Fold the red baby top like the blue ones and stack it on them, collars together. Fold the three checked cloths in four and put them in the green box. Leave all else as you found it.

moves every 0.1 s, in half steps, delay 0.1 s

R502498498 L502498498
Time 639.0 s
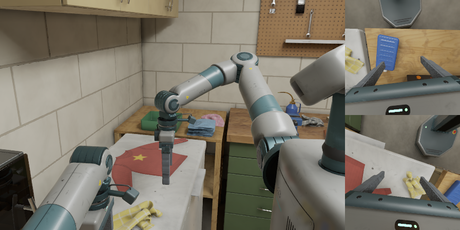C518 R497631482500600500494500400128e569539521 L460637383500600500494500400128e461582299

R502492498 L502494498
R502480498e496484501 L502482498e500484502
R504464497e496466501 L502464498e500468502
R504446497e496448501 L502446498e500450502
R504434497e498440498 L504434497e500440502
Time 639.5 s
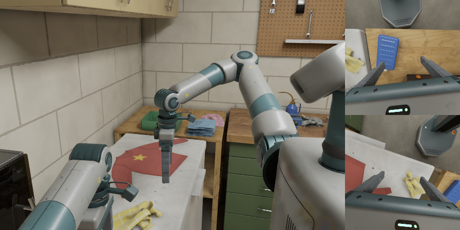C518 R497628482500600500494500400128e569537521 L460634383500600500494500400128e461580299

R502432498e498442498 L504432497e500440502
R502438500e498444498 L502438498e500444502
R502444500e496448499 L502444498e500448502
R502446500e496448499 L502448498e500450502
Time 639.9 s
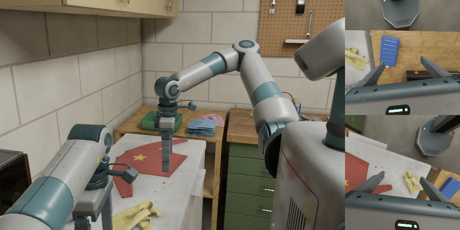C518 R497618482500600500494500400128e570527521 L460624383500600500494500400128e461570299

R502448498e496450501 L502448498e500452502
R502448498e494450501 L502450498e500452502
R504458497e492452501 L502458498e500456502
R504472497e490466502 L502472498
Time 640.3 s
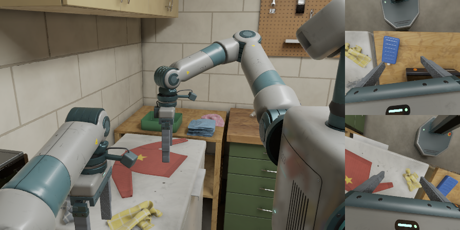C518 R497609482500600500494500400128e570518521 L460615383500600500494500400128e461561299

hold
hold
hold
R502496498
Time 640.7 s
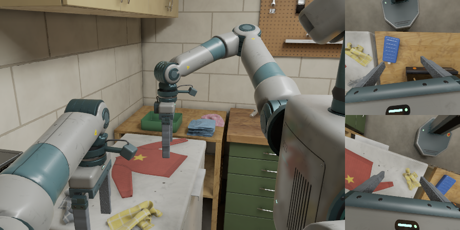C518 R497606482500600500494500400128e569514521 L460612383500600500494500400128e461557299

hold
hold
B500500497
B500500487
B500500470
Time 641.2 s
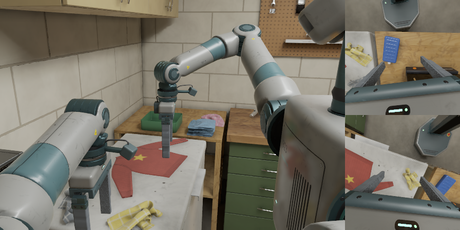C518 R497606482500600500494500400128e570514521 L460612383500600500494500400128e460557299

B500500453
B500500440
B500500433
B500500430
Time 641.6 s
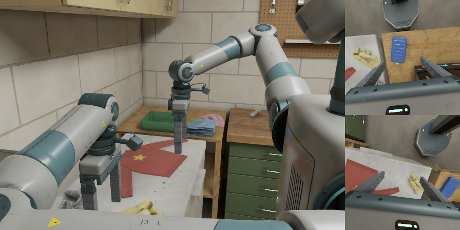C518 R512606492500600500482500402128e589514522 L463612398500600500482500402128e454557315

L501498496 B500500434
B500500443
B500500457
B500500474
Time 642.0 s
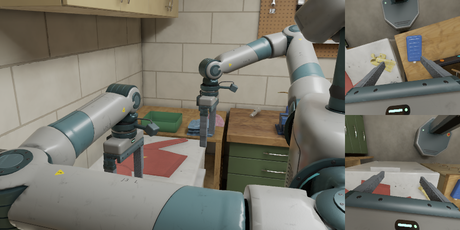C518 R538606504500600499464499407128e618514520 L472612421500600500464500407128e447557341

B500499490
B501496499
B502490501
B504484500
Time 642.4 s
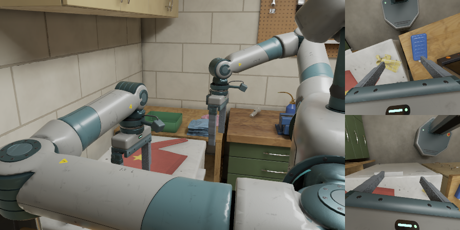C518 R544606507500600500460500408128e625514519 L475612427500600500460500408128e447557348

B506478500
B507473500
B508467500
B509462500
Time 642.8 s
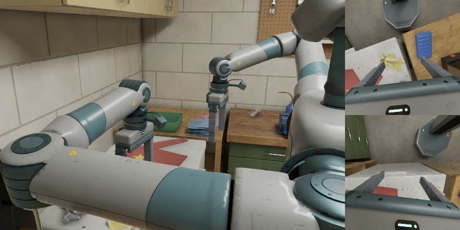C518 R546606515500600500460500408128e627514527 L476612435500600500460500408128e448557356

B511457500
B512453500
B513449500
B514445500
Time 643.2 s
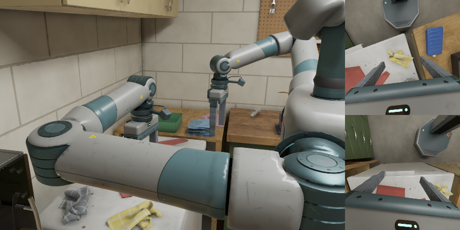C518 R548606533500600500460500408128e630514544 L479612452500600500460500408128e451557374

B515441500
B515438500
B516436500
B517434500
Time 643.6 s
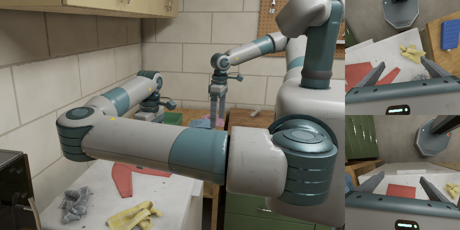C518 R552606557500600500460500408128e634514568 L483612477500600500460500408128e455557398

B517432500
B517430500
B518429499
B518429499
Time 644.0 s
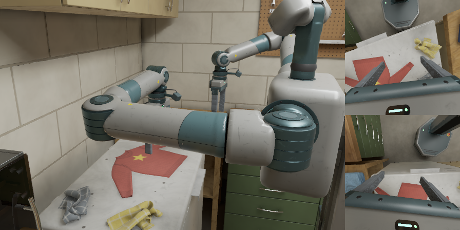C518 R557606585500600500460500408128e638514596 L488612505500600500460500408128e460557426

B517430500
B517431500
B517432500
B517433500
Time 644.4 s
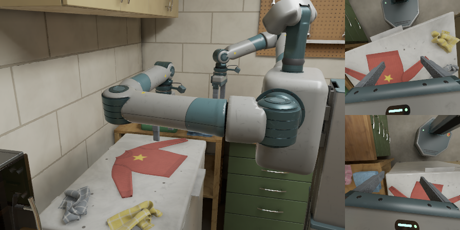C518 R562606614500600499460500408128e643514626 L493612534500600500460500408128e465557455

B516435500
B516437499
B515441500
B514444500
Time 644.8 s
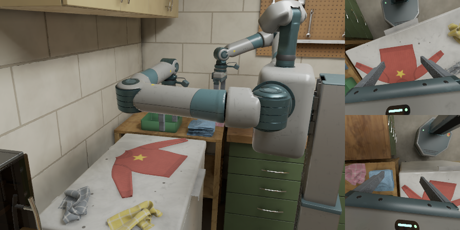C518 R567606642500600500460500408128e648514653 L498612562500600500460500408128e469557482

B513448500
B512452500
B511457500
B509462500
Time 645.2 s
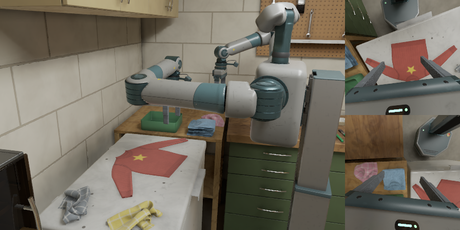C518 R571606664500600500460500408128e652514675 L501612584500600500460500408128e473557504

B508467500
B507472500
B506477499
B504483500
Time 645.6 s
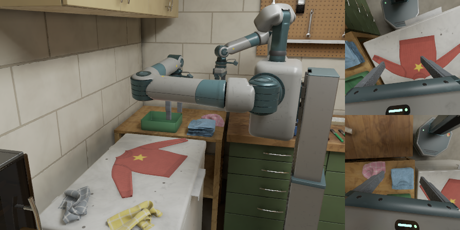C518 R573606678500600499460500408128e654514689 L504612598500600500460500408128e475557519

B503489500
hold
hold
hold
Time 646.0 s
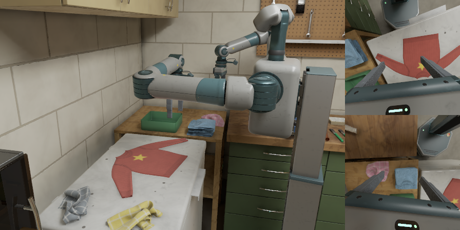C518 R574606684500600499460499408128e655514694 L505612604500600500460500408128e476557524

L496498486500494500500
L490498477500490500494
L480500463500480500500
L472500448500474500489
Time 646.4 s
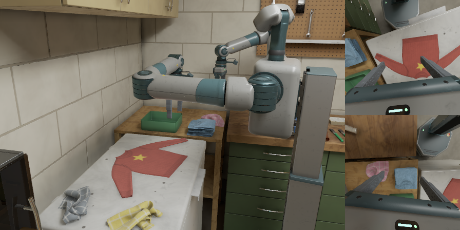C518 R574606683500600500460500408128e655514694 L504612602500600500462500407128e476557523

L464502437500468500500
L461502431500464500485
L459504434500462500500
L458506436500462500495
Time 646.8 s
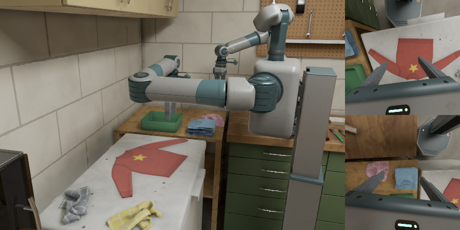C518 R574606683500600500460500408128e655514694 L498612593500600500478500402112e473558512

L456508440500462500500
L454510442500462500495
L455512446500462500500
L455512448500462500495
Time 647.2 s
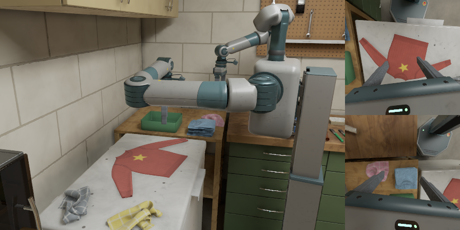C518 R574606683500600500460500408128e655514694 L491614583500600500501500400102e471559501

L456514452500462500500
L456516454500460500494
L455518458500460500500
L453520461500462500495
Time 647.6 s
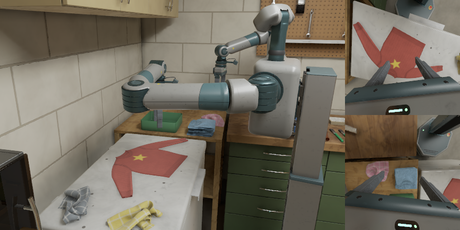C518 R574606683500600500460500408128e655514694 L483616575501600500523500403091e471561491

L454520465500462500500
L454522467500462500495
L455524471500462502500
L453526471500462502495
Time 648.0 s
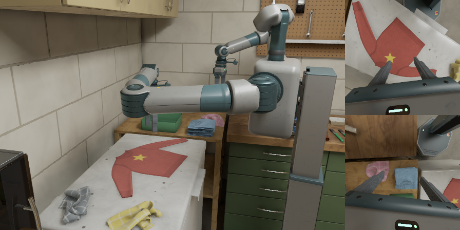C518 R574606683500600500460500408128e655514694 L475620569501600500545500411081e471563484

L454526475500462502500
L454526477500462500495
L452528481500462500500
L453530483500462500495
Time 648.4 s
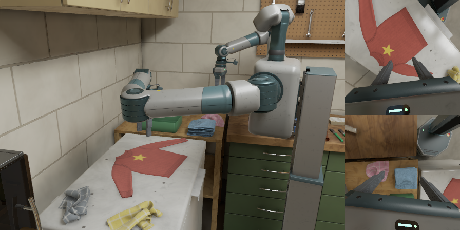C518 R574606683500600500460500408128e655514694 L467625565500600500564500423071e472566480

L453532485500462502500
L453534485500462502495
L451534487500460502500
L452536489500460500495
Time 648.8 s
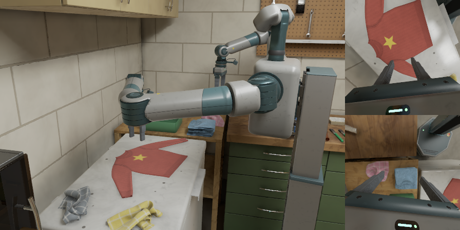C518 R574606683500600500460500408128e655514694 L459630563500600500579500439061e472568479

L452538493500462500500
L453538495500462502494
L453540497500462502500
L453542499500462502494
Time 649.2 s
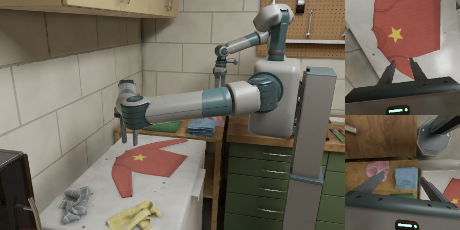C518 R574606683500600500460500408128e655514694 L450637562501600500591499459050e473572479

L452552504500466502500
L453562507500472502495
L455576513500478502500
L458580517500482502497
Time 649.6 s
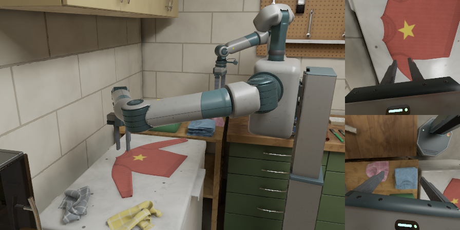C518 R574606683500600500460500408128e655514694 L442645562500600500598500479039e473576483

L464572516500484502500
L474556512502488502500
L485532506
hold
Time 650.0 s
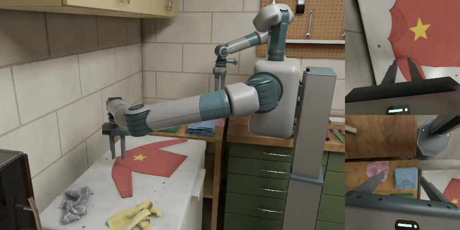C518 R574606683500600500460500408128e655514694 L436658565501600500599499489036e474582490

hold
L502498498500500500500
hold
hold
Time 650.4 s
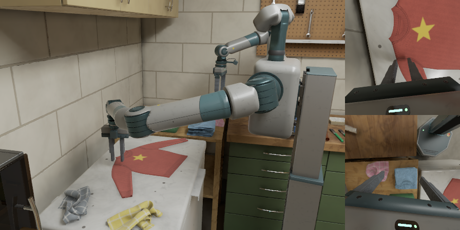C518 R574606683500600500460500408128e655514694 L435660566500600500599500490036e474583490

hold
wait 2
L502496498
hold
L502496498
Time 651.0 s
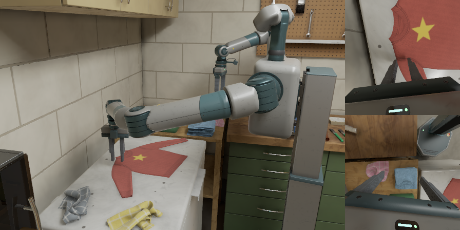C518 R574606683500600500460500408128e655514694 L435660566500600500599500490036e474583490

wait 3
R502498498500502500500
R502498498498508502500
R499498496495514505500
R497500496493520505500
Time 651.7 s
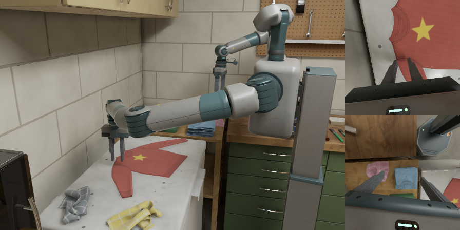C518 R574606683500600499459499409128e656514694 L435660566500600500599500490036e474583490

R495500495491524507500e513530508
R493500495489530508500
R491502491485536510500e522550513
R488502490481542509500e523556515
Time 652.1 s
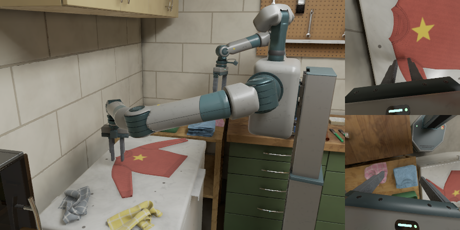C518 R573606683496600494447493415128e659519695 L435660566500600500599500490036e474583490

R484504486477546510500e523566517
R479502485473550510500e521570515
R473502482469552511500e518572513
R466502479467554509500e515584516
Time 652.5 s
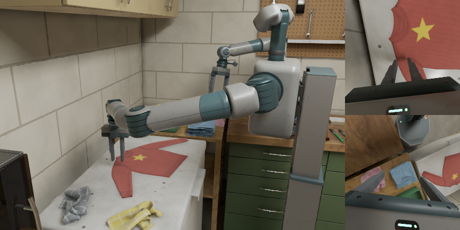C518 R570607681487598484428480434128e663529698 L435660566500600500599500490036e474583490

R461502474462556506500e505590517
R455500471460556504500e495602519
R450500467456554501500e489610520
R446500464455552499500e477614520
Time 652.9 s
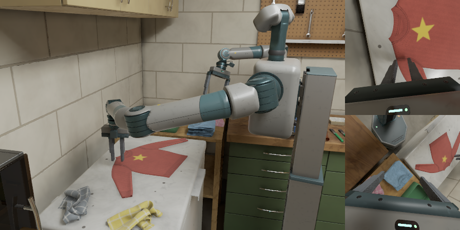C518 R564607678475592470412466466128e666543700 L435660566500600500599500490036e474583490

R441502459455546495500e465618520
R439506457456542493500e448618516
R434510454460534488500e436616516
R432514452463528486500e417610513
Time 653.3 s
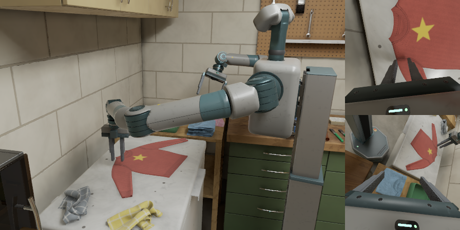C518 R554608672467583455407464502128e661561703 L435659566500600500599500490036e474583490

R427518449469522483500e403602511
R425522445477516479500e392590509
R424526441482512476500e379578505
R423524437490506475500e368566500
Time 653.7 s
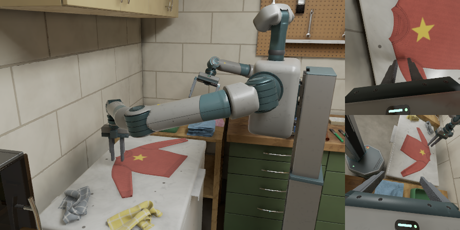C518 R541611664467576444406476522128e647578705 L435660566500600500599500490036e474583490

R423520435496504474500e362552495
R422516431502502475500e355538490
R422510431506502475500e354522487
R424504429510500476500e351508481
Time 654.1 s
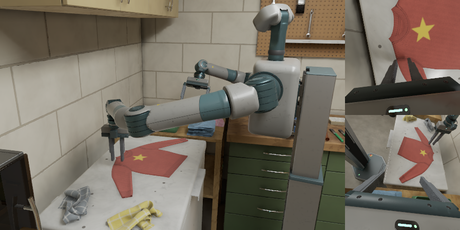C518 R528616654477578441404492526128e624587705 L435660566500600500599500490036e474583490

R426498431515500477500e350494475
R428494430521500478500e354482470
R433488434523502480500e359470466
R438482439527504482500e364460461
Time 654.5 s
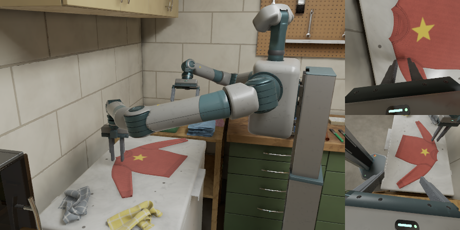C518 R515616642489584447403504526128e600587701 L435660566500600500599500490036e474583490

R443478444530504485500e374454457
R448476450530504487500e384446456
R450474453531504491500e394442454
R455472458531506493500e403440452
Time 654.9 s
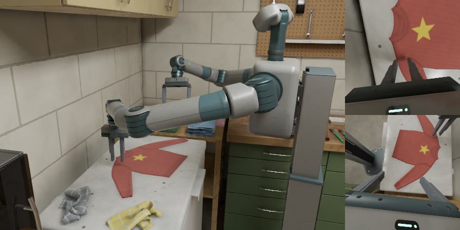C518 R505614633498592462405509529128e578580695 L435660566500600500599500490036e474583490

R460470464532508495500e414440453
R465470469532508495500e424444453
R470470474528508498500e432446454
R474472478526506500500e443450458
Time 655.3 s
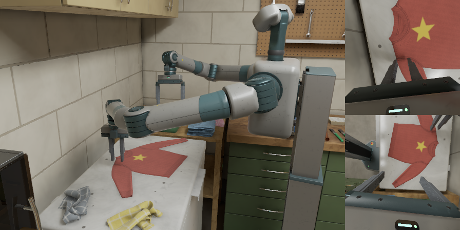C518 R497609627501598479406508534128e563569687 L435660566500600500599500490036e474583490

R477472483522506501500e452454463 Le499494506
R482476487520506501500e458462464
R486478490516504501500e467468471
R491484491514504502500e476478477
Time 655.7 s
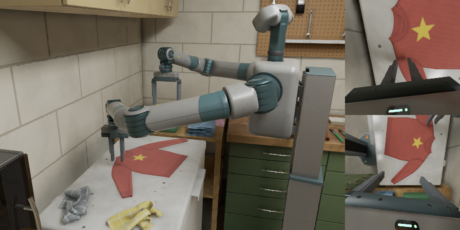C518 R493605623501600493408503539128e555561681 L435660566500600500599500490036e474582490

R493488495e486484486
hold
hold
R502498500
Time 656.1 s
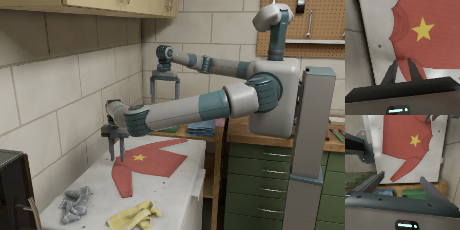C518 R491603622500600500408500540128e552557678 L435660566500600500599500490036e474582490

hold
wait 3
R506496499
hold
hold
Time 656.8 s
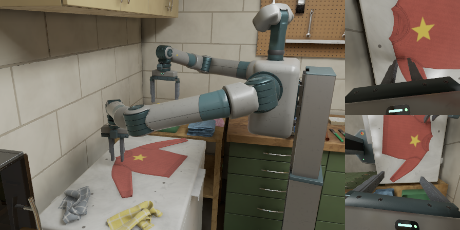C518 R491603622500600499408500540128e551557678 L435660566500600500599500490036e474582490

hold
hold
R491508495502502500494e493492493 Le499502508
R479520493502504500483e490482489
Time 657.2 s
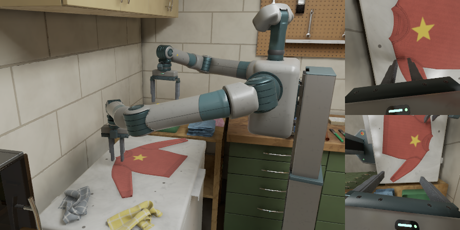C518 R491602622500600499408500540126e552557678 L435660566500600500599500490036e474582490

R462538488502508500500e483472480
R449550486500510500485e476484473
R441564483500512502500
R435574484500514502486
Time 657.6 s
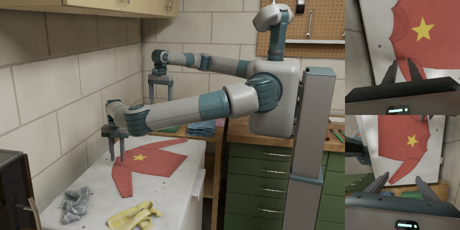C518 R484609620501600500410501544096e549553675 L435660566500600500599500490036e474582490

R437584486500516502500
R440586489500516502485
R444588491500516502500
R448588494500516502486
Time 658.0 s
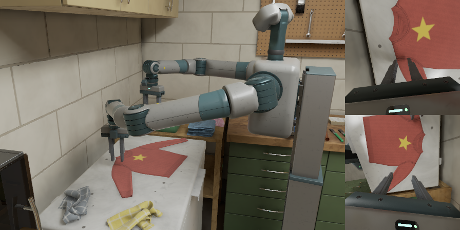C518 R473623618501600500415501552067e543559668 L435660566500600500599500490036e474581490

R453590497500516502500
R457592499500516502491
R462596502500514502500
R466596505501512504495
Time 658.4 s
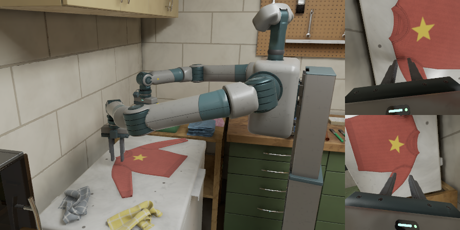C518 R465639618501600500420501560044e538567662 L435660566500600500599500490036e474581490

R473592508501512504500
R479586509500510502497
R485570508500508502500
R491552507500506502500
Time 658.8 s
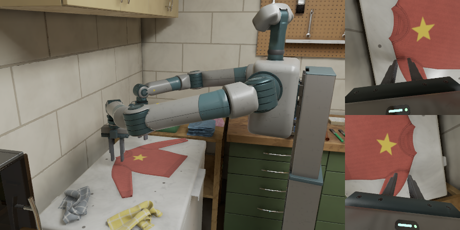C518 R460654619501600500424500565036e536576656 L435660566500600500599500490036e474581490

R497530507
hold
hold
R502498500
